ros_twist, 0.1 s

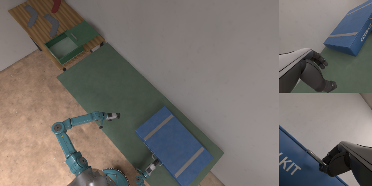R 538 -101 102, 85 0 -52, 52 -1 85, 0, tips 15 41 124, 21 48 125, 6 45 123. L 469 404 232, 13 -5 -99, -93 33 -14, 51, tips 15 -14 125, 21 -80 125, 4 -79 125. Base. Camera 285 -39 1827, 29 28 -91, 76 -65 4

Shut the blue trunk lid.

right_twist: {linear: {x: 0.009, y: -0.002, z: 0.014}, angular: {x: 0.00, y: 0.00, z: 0.00}}
right_gripper: {position: 0.000}
right_thumb: {thumb_x: -0.019, thumb_y: -0.148, thumb_z: 0.070}
right_index: {index_x: 0.012, index_y: 0.093, index_z: 0.052}
right_middle: {middle_x: 0.003, middle_y: 0.020, middle_z: 0.014}
left_twist: {linear: {x: 0.000, y: 0.000, z: 0.000}, angular: {x: 0.00, y: 0.00, z: 0.00}}
left_gripper: {position: 0.051}
left_thumb: {thumb_x: 0.000, thumb_y: 0.000, thumb_z: 0.000}
left_index: {index_x: 0.000, index_y: 0.000, index_z: 0.000}
left_middle: {middle_x: 0.000, middle_y: 0.000, middle_z: 0.000}
cmd_vel: {linear: {x: 0.000, y: 0.000}, angular: {z: 0.00}}
